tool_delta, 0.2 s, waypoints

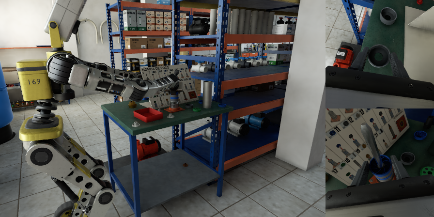R 69 301 1329, 9 49 86, 99 0 -11, 52. L -61 386 1672, 60 71 38, 53 0 -85, 52. Base. Camera 426, -1 30 95, 100 2 0

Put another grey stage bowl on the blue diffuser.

R499500501500499500497 L517500483500500500497 B500500500
